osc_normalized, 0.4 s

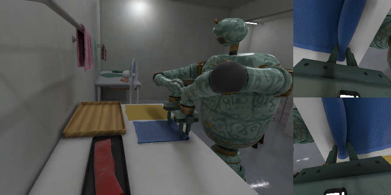R 336 -90 19, 2 2 -100, 100 0 2, 31. L 338 68 19, 1 -1 -100, -100 -1 -1, 25. Base. Camera 693 702 386, -23 -94 -26, -97 22 6

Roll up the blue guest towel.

[-0.003, -0.002, -0.002, 0.004, -0.008, 0.001, 0.55, -0.006, 0.003, 0.003, 0.000, 0.000, 0.000, 0.66, 0.000, 0.000, 0.000]
